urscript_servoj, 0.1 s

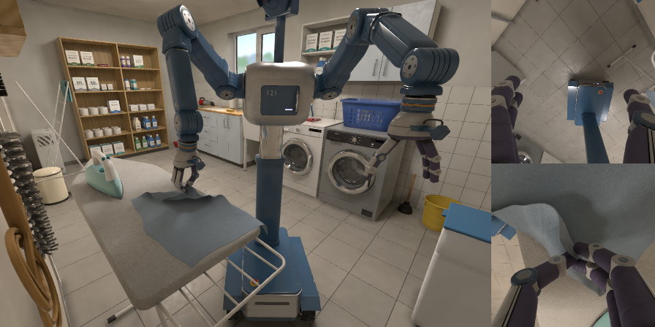R joints 135 25 115 -57 -32 73, 445 -349 946, -8 -15 -99, 79 -61 2, 0, tips 0 -4 143, 12 9 146, -12 5 145. L joints 129 0 67 0 -61 90, 659 225 1089, 0 0 -100, 0 -100 0, 126, tips 0 75 145, 12 -74 147, -12 -74 147. Torso joints 817. Camera 1152 -136 1296, -94 -1 -34, -1 100 0
servoj([2.3642, 0.4316, 2.0102, -1.0018, -0.5576, 1.2762]) # right
rq_move(255) # right
set_thumb([0.000, -0.004, 0.143]) # right
set_index([0.012, 0.009, 0.146]) # right
set_middle([-0.012, 0.005, 0.145]) # right
servoj([2.2500, 0.0002, 1.1662, -0.0001, -1.0676, 1.5710]) # left
rq_move(0) # left
set_thumb([0.000, 0.075, 0.145]) # left
set_index([0.012, -0.074, 0.147]) # left
set_middle([-0.012, -0.074, 0.147]) # left
set_torso([0.817])

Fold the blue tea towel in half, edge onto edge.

servoj([2.3293, 0.4331, 1.8916, -0.8067, -0.5231, 0.9304]) # right
set_thumb([0.000, 0.002, 0.140]) # right
set_index([0.012, 0.004, 0.144]) # right
set_middle([-0.012, 0.004, 0.145]) # right
servoj([2.2487, 0.0000, 1.1640, -0.0004, -1.0688, 1.5713]) # left
